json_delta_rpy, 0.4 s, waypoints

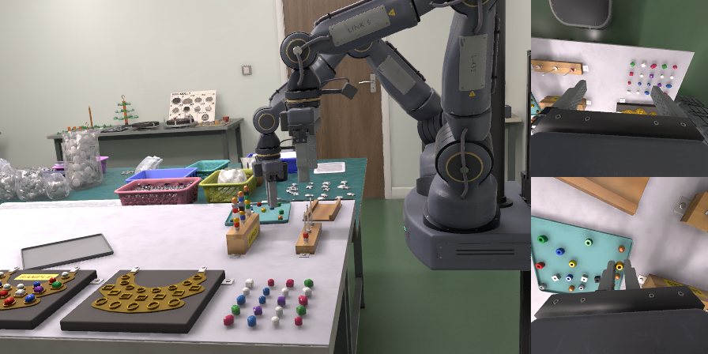R 522 -58 912, 0 0 -100, -41 91 0, 14. L 363 330 1079, 0 0 -100, 0 100 0, 110. Base. Camera 208 1390 1297, 22 -95 -21, -98 -20 -8

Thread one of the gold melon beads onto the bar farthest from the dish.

{"right": {"position": {"x": -41.8, "y": 79.3, "z": 32.5}, "rotation": {"roll": -0.1, "pitch": 0.0, "yaw": 1.5}, "grip": 0.00}, "left": {"position": {"x": 0.0, "y": 0.3, "z": 0.0}, "rotation": {"roll": 0.0, "pitch": -0.1, "yaw": 0.0}}, "base": {"forward": 0.1, "left": 0.0, "turn_left": 0.0}}
